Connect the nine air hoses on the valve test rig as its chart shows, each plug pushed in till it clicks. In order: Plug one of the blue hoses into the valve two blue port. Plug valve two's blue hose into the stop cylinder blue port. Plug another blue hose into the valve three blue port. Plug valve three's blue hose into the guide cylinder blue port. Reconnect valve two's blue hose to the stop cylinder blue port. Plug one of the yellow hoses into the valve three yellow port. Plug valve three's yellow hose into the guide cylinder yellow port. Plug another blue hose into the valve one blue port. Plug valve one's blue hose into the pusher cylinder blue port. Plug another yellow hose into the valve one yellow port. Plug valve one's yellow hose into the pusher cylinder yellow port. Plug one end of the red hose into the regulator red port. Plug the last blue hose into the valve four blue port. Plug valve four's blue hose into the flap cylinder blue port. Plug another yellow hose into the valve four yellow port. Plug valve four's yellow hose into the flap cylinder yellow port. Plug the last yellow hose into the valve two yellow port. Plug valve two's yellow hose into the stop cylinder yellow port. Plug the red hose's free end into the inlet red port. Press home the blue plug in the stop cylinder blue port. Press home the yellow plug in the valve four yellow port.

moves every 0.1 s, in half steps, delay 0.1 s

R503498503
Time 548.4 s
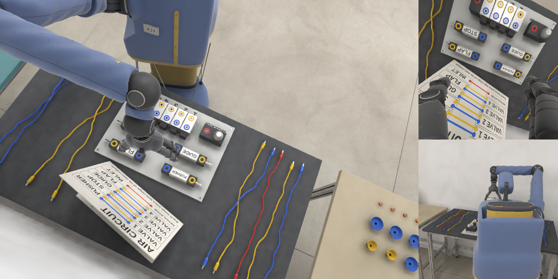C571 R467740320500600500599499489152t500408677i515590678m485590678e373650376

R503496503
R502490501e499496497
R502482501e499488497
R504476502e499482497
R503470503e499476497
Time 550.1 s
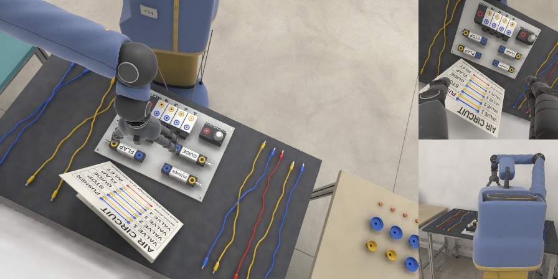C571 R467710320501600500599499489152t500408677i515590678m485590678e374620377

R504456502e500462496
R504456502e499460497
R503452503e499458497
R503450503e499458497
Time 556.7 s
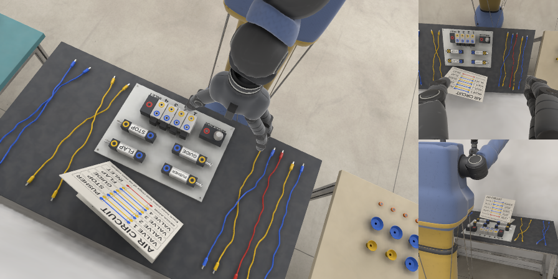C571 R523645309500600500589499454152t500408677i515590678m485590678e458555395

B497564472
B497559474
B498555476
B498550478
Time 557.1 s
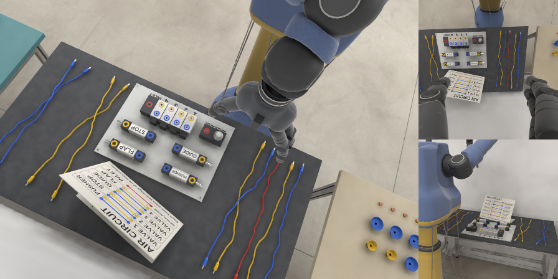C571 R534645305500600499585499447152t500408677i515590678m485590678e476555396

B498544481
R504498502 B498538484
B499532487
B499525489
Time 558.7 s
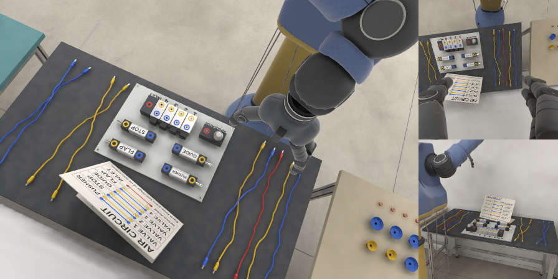C571 R538646301502600499581498441140t500418677i515580679m485580679e488552404

R428528541491504464500t500507499i500489499m500489499e386584595
R432532538490506461500t500506500i500489500m500489500e389598599
R437534536490506461500t500506500i500488500m500488500e398604602
R440534540488506460500t500507500i500488500m500488500e408606609
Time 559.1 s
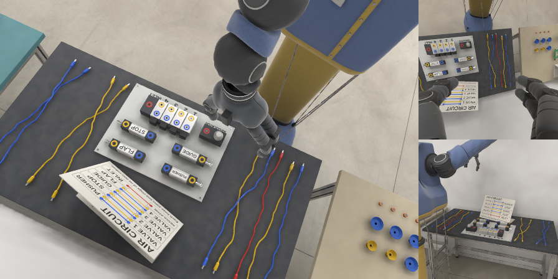C571 R523652310526596492575474439118t500427677i515567678m485567678e466570424

R440536544488508460500t500508500i500488500m500488500e418608613
R434538548490510463500t500508500i500488500m500488500
R426544551490512463500t500509500i500488499m500488499
R423550554490512461500t500509500i500488494m500488494
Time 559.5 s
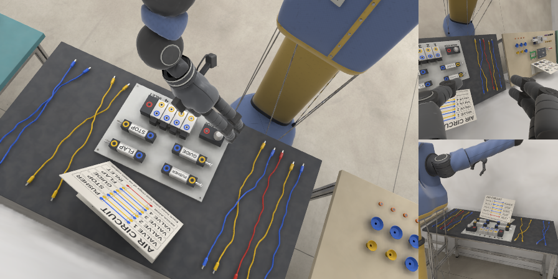C571 R510660319550585483562451439094t500436677i515552678m485552678e451592448

R422554556491516464500t500509500i500488488m500488488e464604617
R422554556492518466500t500509500i500487484m500487484e475594615
R423556559494520467500t500510499i500489488m500489488e484592610
R422558561496522468500t500512492i500497494m500497494e492586605
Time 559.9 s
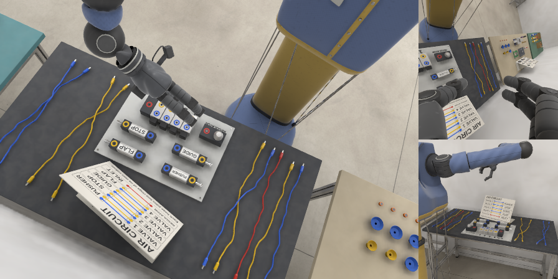C571 R493671330567568471540434436065t500447677i515535664m485535664e445612472

R425556560498524473500t500512486i500498498m500498498e499574600
R422558561502526475500t500512484i500498500m500498500e508564590
R424558561505528478500t500511491i500498499m500498499e511554587
R425558560509530480500t500508501i500492497m500492497
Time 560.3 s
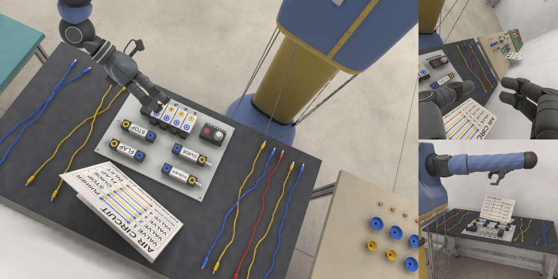C571 R476684343573554459514429431045t500464661i515531660m485531660e446625492

R427556560512530481500t500497503i500499500m500499500
R428558558514532482500t500498498i500501501m500501501
R430556557515534485500t500500496
R432556558517534485500t500499498i500501500m500501500
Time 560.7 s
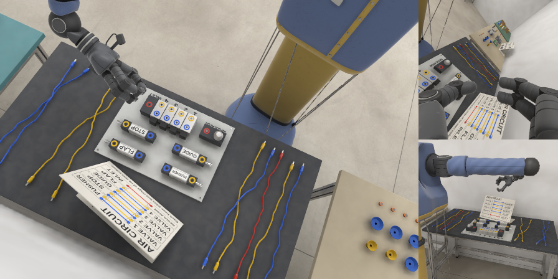C571 R460696355570549447488435425041t500466661i515529660m485529660e450633507

R437552556518532488500t500506498i500494498m500494498
R438552554522532490500t500502499i500501500m500501500e517510542
R441550551522532490500t500501499e512502538
R443546548522532490500e515508532
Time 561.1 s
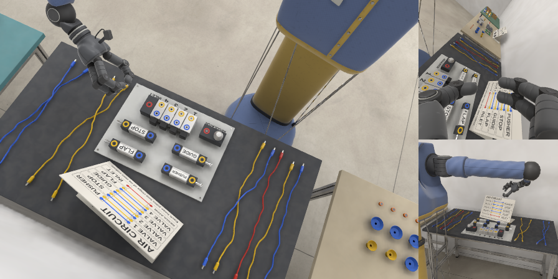C571 R446708366561550439465448422036t500469659i515528659m485528659e453636517

R445548548524532490500e512510529
R450544546523528492500e511510520
R468524530514518497500e506502511
R491508511506508500500
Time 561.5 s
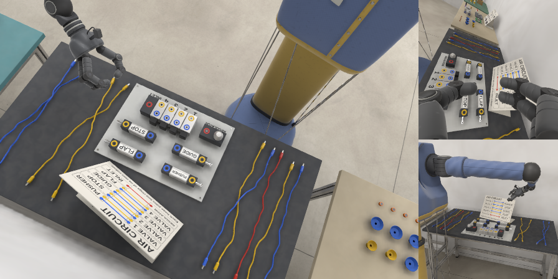C571 R434718376552556435445463425040t500468659i515531660m485531660e456637523

hold
hold
hold
hold
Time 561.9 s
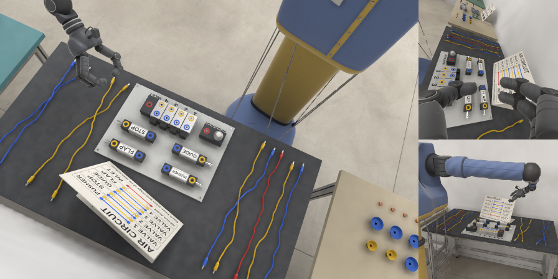C571 R433719376550557435444464425040t500468659i515531660m485531660e456637523

R504494500
R506492500
hold
R506494500
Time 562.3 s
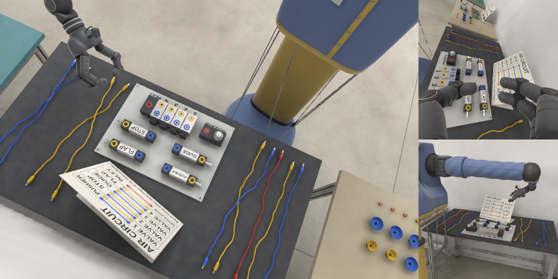C571 R433718376550557435444464425040t500468659i515531660m485531660e456637523

R504496500
hold
R500500504503502499500
R481516518510512498500
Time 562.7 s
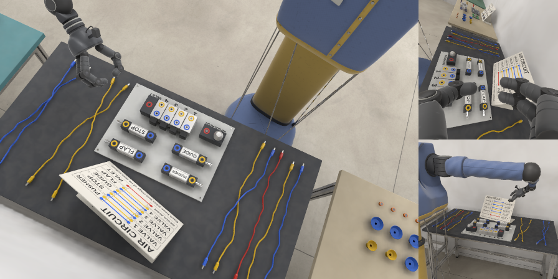C571 R433718376550557435444464425040t500468659i515531660m485531660e456637523

R461534536518524494500
R450544546523530492500
R449546548525532493500
R451544544526530494500
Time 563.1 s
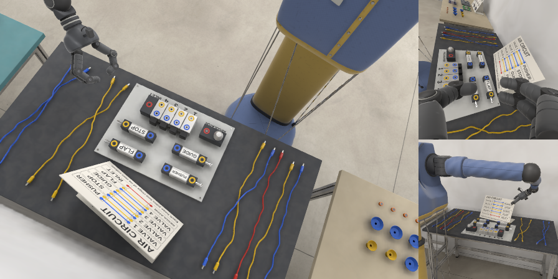C571 R423727385541564435429478433040t500468659i515531660m485531660e457638526

R451544544526530494500
R452544543526530496500
R451544544528532496500
R454542543528532496500
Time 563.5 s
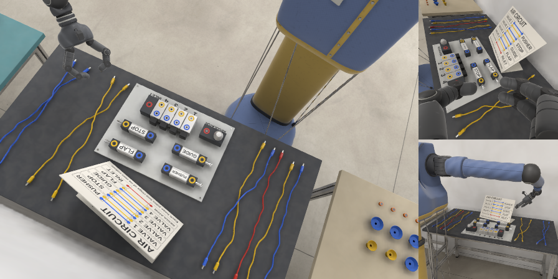C571 R412737394531574440415493448040t500468659i515531660m485531660e458639527

R454542541527530498500
R456544542527530498500
R454544541527530498500e489498476
R454544543526530500500e487498475
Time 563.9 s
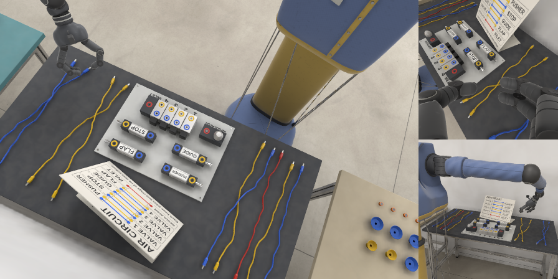C571 R401748404521584449405504468040t500468659i515531660m485531660e457639524

R452544543526530500500e487498469
R455546544526530500500e482504466
R456546542528530501500
R456548542527530503500
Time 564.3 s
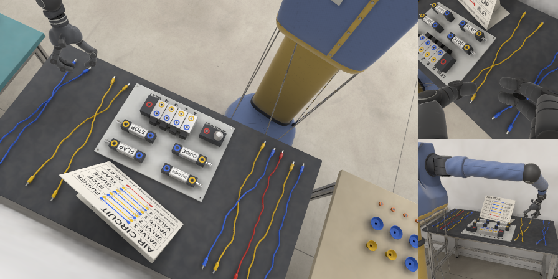C571 R391758413512592462401509491040t500468659i515531660m485531660e454639519

R456550542527530503500
R455550544529530504500
R457550545529530504500
R458552543529530504500
